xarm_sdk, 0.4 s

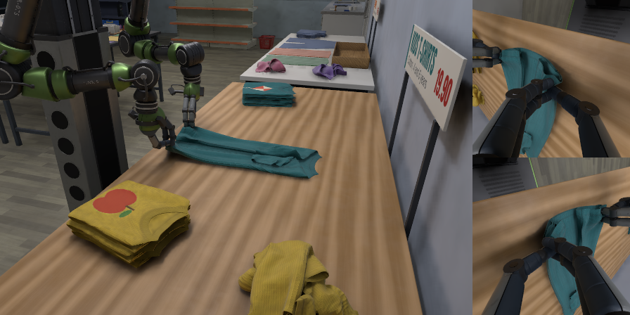R 240 -90 55, 12 54 -83, 16 82 56, 0, tips 0 1 142, 12 -5 143, -12 3 147. L 243 78 55, 10 -54 -83, -14 82 -55, 0, tips 0 2 144, 12 -4 148, -12 -4 147. Base. Camera 716 -988 504, -24 86 -45, 96 28 0
right.set_servo_cartesian([240.4, -90.3, 54.8, 146.3, 0.5, 168.7])
right.set_gripper_position(0)
right.move_thumb(0.0, 0.6, 141.6)
right.move_index(11.5, -4.9, 143.3)
right.move_middle(-11.5, 2.8, 147.0)
left.set_servo_cartesian([243.3, 77.8, 54.9, -146.4, 0.3, -169.9])
left.set_gripper_position(0)
left.move_thumb(0.0, 2.5, 144.0)
left.move_index(11.5, -4.4, 147.6)
left.move_middle(-11.5, -4.0, 146.6)
base.move(0.0, 0.0, 0.0)

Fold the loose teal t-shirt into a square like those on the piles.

right.set_servo_cartesian([242.3, -90.0, 61.3, 143.9, 0.0, 167.0])
right.move_thumb(0.0, 24.6, 124.6)
right.move_index(11.5, -23.3, 131.0)
right.move_middle(-11.5, -25.0, 129.3)
left.set_servo_cartesian([244.9, 77.9, 61.6, -144.2, 0.1, -168.2])
left.move_thumb(0.0, -27.0, 122.9)
left.move_index(11.5, 24.4, 130.0)
left.move_middle(-11.5, 21.5, 130.8)
base.move(0.0, 0.1, 0.0)
